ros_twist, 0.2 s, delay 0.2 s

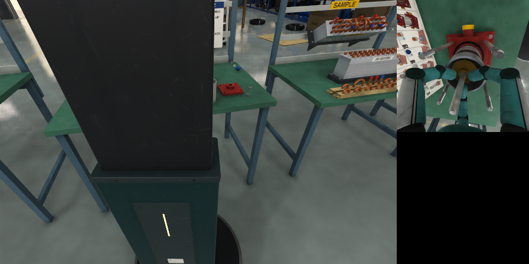R 635 134 955, 16 2 -99, -92 37 -14, 26, tips 0 -23 136, 18 10 134, -18 10 137. Base. Camera -397 -91 1328, 79 3 -62, 2 -100 -3

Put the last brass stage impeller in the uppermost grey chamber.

twist: {linear: {x: 0.002, y: 0.002, z: 0.031}, angular: {x: 0.00, y: 0.00, z: 0.00}}
gripper: {position: 0.035}
thumb: {thumb_x: 0.000, thumb_y: 0.000, thumb_z: 0.000}
index: {index_x: 0.006, index_y: 0.004, index_z: -0.001}
middle: {middle_x: 0.000, middle_y: 0.000, middle_z: 0.000}
cmd_vel: {linear: {x: 0.000, y: 0.000}, angular: {z: 0.00}}
